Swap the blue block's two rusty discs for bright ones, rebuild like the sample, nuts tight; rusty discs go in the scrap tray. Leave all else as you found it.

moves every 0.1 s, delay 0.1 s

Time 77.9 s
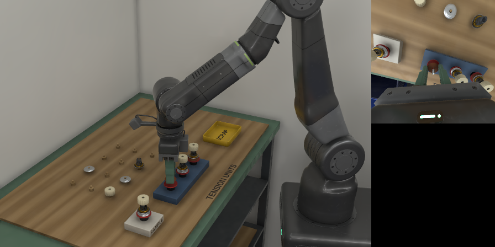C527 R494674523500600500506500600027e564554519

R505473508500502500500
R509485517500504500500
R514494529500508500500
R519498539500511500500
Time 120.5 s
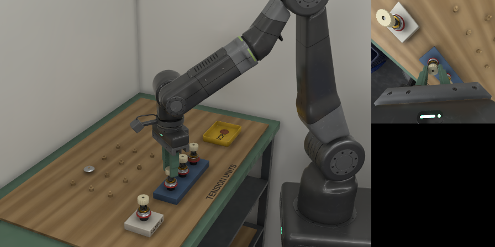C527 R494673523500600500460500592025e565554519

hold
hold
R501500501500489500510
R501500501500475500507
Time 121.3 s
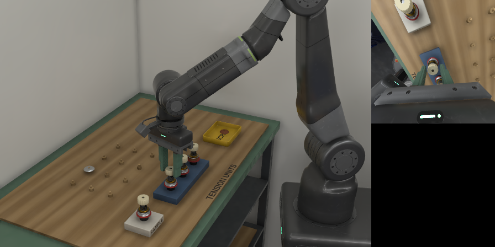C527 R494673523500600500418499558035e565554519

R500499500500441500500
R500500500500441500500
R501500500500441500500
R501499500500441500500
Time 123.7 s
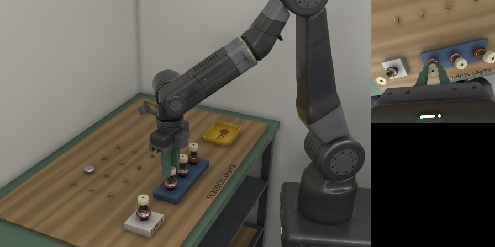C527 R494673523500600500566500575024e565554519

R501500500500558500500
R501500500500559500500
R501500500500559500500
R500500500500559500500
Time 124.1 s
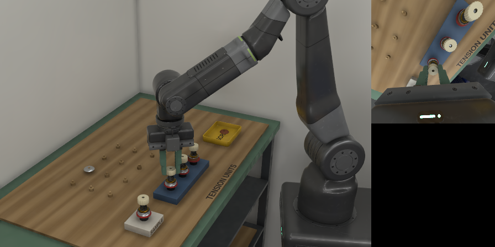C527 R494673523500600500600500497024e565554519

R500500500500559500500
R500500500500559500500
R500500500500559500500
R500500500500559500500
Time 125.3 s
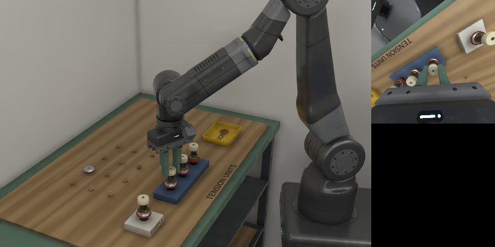C527 R494673523500600500414500448024e565554519

R500500501500559499500
R500500501500559499500
R501500501500559500500
R501500501500558500500
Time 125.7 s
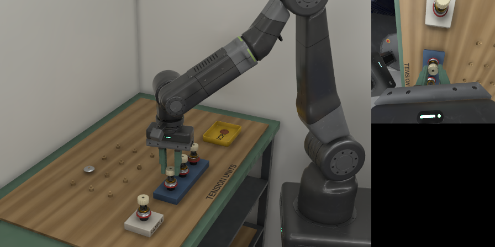C527 R494673523500600500406500535024e565554519

R501500501500551500500
R501500501500540500500
R501500501500523500500
R501500501500508500500
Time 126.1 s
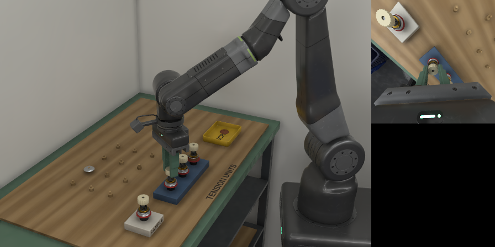C527 R494673523500600500456500590024e565554519

hold
hold
R501500501500489500510
R501500501500475500508
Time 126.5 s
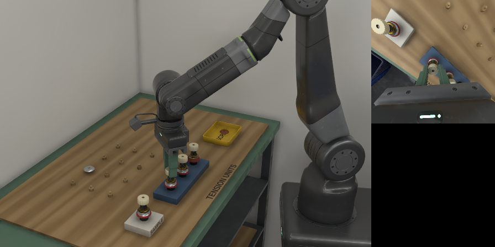C527 R494673523500600500462500593024e565554519

R501500501500459500500
R501500501500447500500
R501500501500442500500
R501499500500441500500
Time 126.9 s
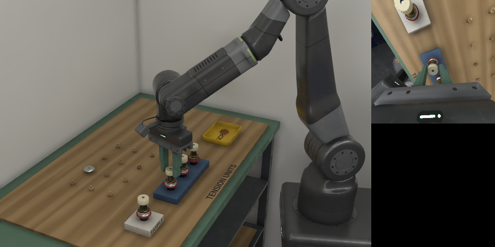C527 R494673523500600500419500558032e565554519

R501499500500441500500
R500499500500441500500
R500500500500441500500
R501500500500441500500
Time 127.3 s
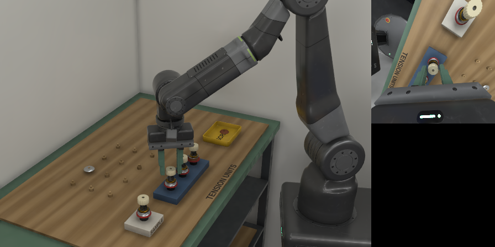C527 R494673523500600500407500462032e565554519

R501499500500441500500
R501499500500441500500
R501500500500441500500
R501500500499441500500
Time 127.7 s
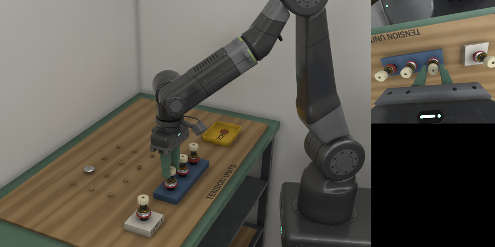C527 R494673523500600500472500404032e565554519

R500499500499442500500
R500499501500442500500
R501500501500441500500
R501500500500441500500
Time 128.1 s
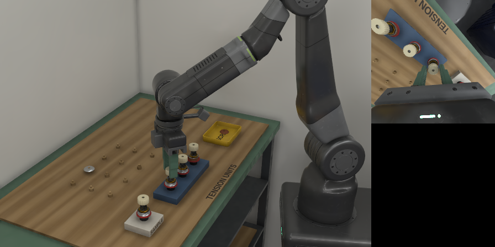C527 R494673523500600500547500412032e565554519

R501499500500441501500
R501499500500441501500
R501500500500441500500
R500500500500442500500
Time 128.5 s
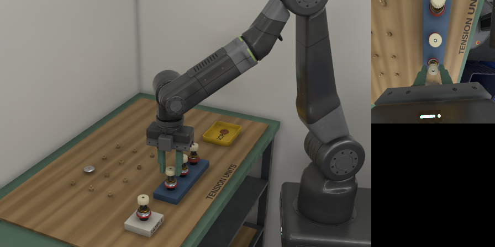C527 R494673523500600500598500482032e565554519

R500499500500442500500
R501499500500441500500
R501500500500441500500
R501500501499443500500
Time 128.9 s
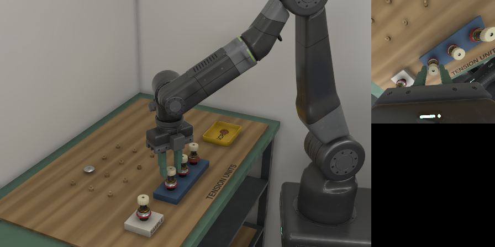C527 R494673523500600500576500565032e564554519

R501499501499449500500
R501499500500461501481
R501500500500487501500
R501500500500515500500
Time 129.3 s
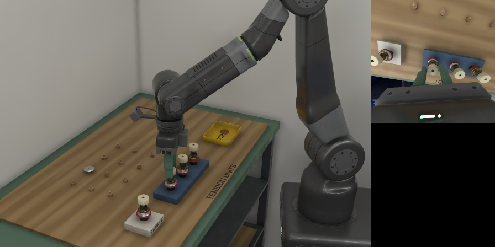C527 R494673523500600500509500600032e565554519

R500500500500537500500
R500499500500550500500
R500499500500555500500
R500500500500557500500
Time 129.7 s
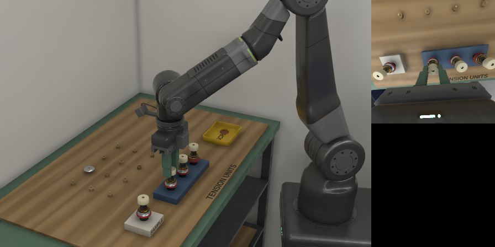C527 R494673523500600500555500584025e565554519

R500500501500557500500
R500500501500556500500
R500500501500556500500
R500499500500557500500
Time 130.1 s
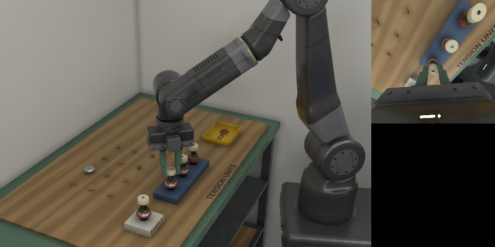C527 R494673523500600500600500503025e565554519

R501499500500557499500
R501500500500556499500
R501500501500556500500
R500500501500556500500
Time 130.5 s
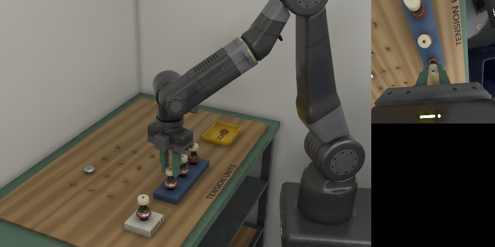C527 R494673523500600500575500434025e565554519

R500500500500557500500
R500499500500557500500
R501499500500556500500
R501500500500556500500
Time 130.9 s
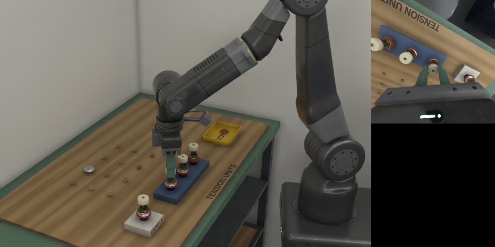C527 R494673523500600500488500401025e565554519

R501500500500557500500
R500500500500557500500
R500500500500556500500
R500500500500555500500
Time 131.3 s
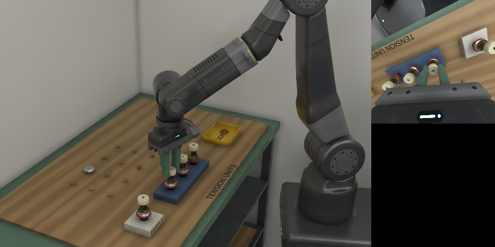C527 R494673523500600500423500436025e565554519

R500500500500549500500
R500500500500539500500
R500499500500522500500
hold
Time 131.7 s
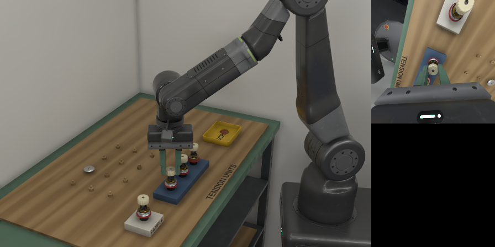C527 R494673523500600500400500506025e565554519

R500499500500501500500
hold
R500499500500503500500
R500499500500516500500
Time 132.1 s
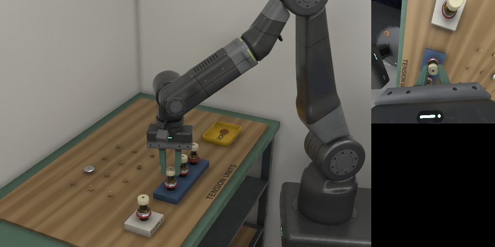C527 R494673523500600500400500509025e565554519

R500499500500529500500
R500499500500535500500
R500499500500535500500
R500499500500522500500
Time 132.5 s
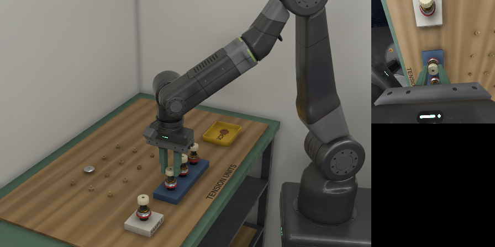C527 R494673523500600500416500555025e564554519

R500499501500508500500
hold
hold
R501500501500513500500
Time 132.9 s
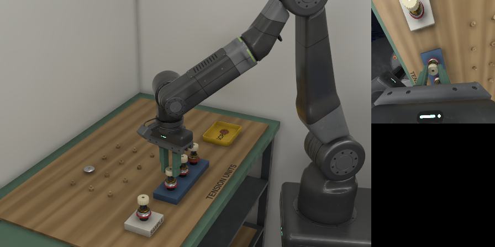C527 R494673523500600500420500560025e564554519

R501500501500525500500
R500499500500529500500
R500499500500527500500
R500500500500516500500
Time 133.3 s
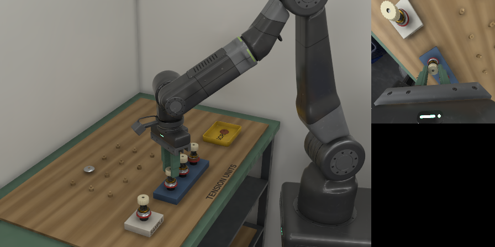C527 R494673523500600500445500583025e564554519

hold
R501500501500501501500
hold
hold
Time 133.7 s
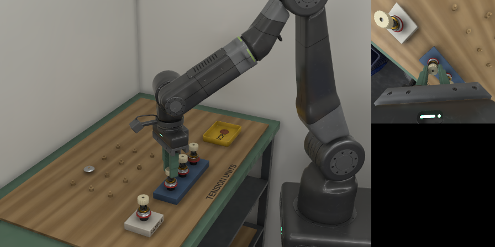C527 R494673523500600500453500588024e564554519

R501500501500500500510
hold
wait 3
R500499500
hold
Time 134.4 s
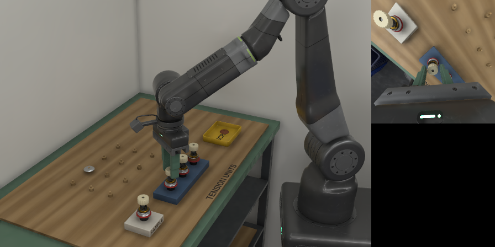C527 R494673523500600500453500588034e564554519

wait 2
R501491500500501500503
R502484501
R504483505500503500500
R507487512500506500500
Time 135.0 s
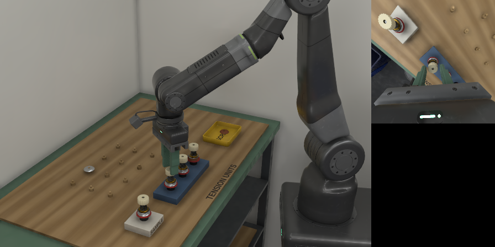C527 R494670523500600500454500589034e567554520

R513492527500510500500
R519498540500514500500
R522500546500516500500
R523500546501516500500
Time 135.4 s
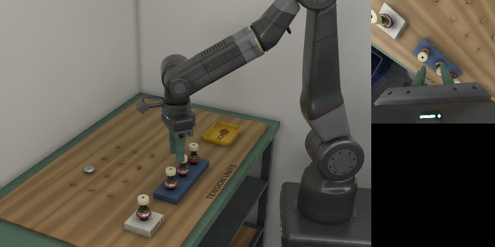C527 R499666534500600500467500594037e573552523

R521499542501516500500
R518500536500514500500
R511503522500509500500
R505506509
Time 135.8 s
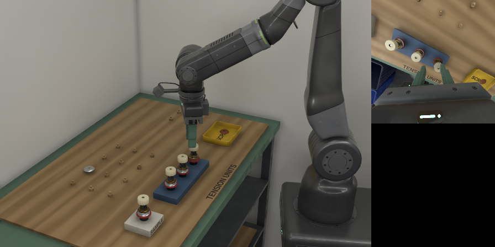C527 R509666554499600499492501600037e577551528

R501504501501501499500
R500501500
hold
hold
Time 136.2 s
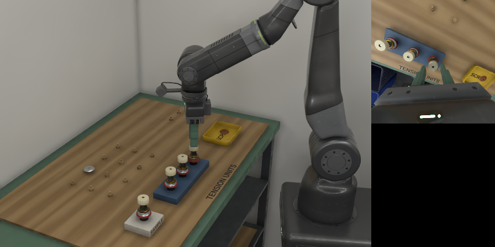C527 R509668555500600500494500600037e576551528

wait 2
R500500499
hold
R500500500
R500500500
hold
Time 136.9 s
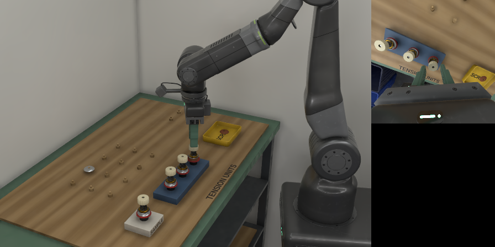C527 R509668555500600500494500600037e576551528

hold
R501504500
R501509500
R500511500
R500510499
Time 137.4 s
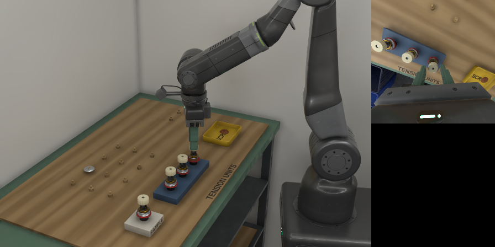C527 R509671555500600500494500600037e574551529

R501506499
hold
R501500500
R500500500500500500476
hold
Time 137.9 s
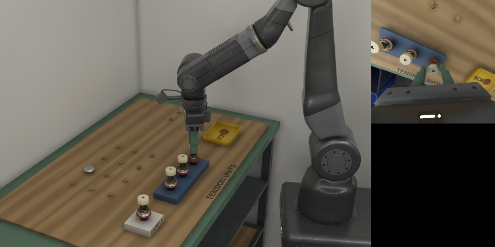C527 R509673555500600500494500600037e572552529

hold
hold
hold
hold
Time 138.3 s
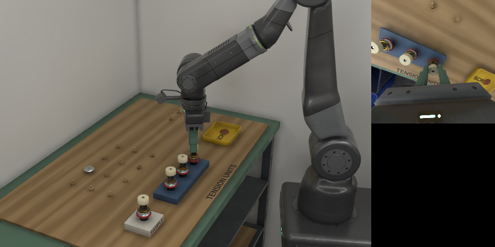C527 R509673555500600500494500600024e572552529

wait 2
R501500500500496501500
R501500500500492501500
R501500500500487500500
R501500500500481500500
R501500500500472500500
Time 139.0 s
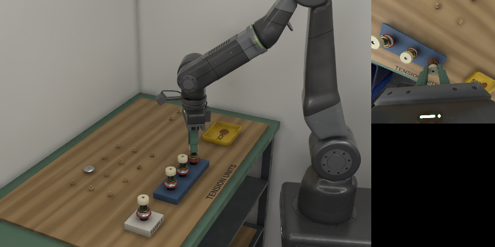C527 R509673555500600500483500598024e572552529

R501500500500465500500
R501500500500456500500
R501500500500448500500
R501500501500445500500
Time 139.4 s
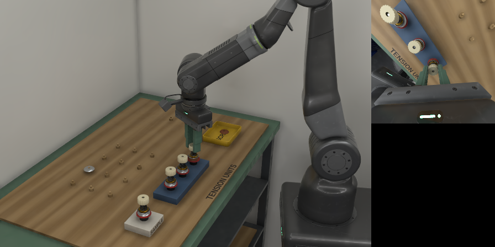C527 R509673554500600500428500569024e572552529

R501500501500444500500
R501500501500444500500
R500500501500445501500
R500500501500445501500
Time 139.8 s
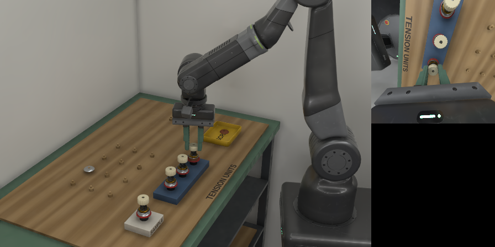C527 R510673554500600500400500502024e572552529

R500500501500444500500
R499500501500444500500
R499500501500444500500
R499500501500444501500
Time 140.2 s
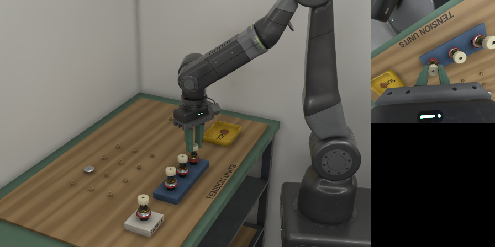C527 R510673554500600500432500427024e573552529

R499500501500445501500
R499500500500445500500
R499500500500444500500
R499500500499444500500
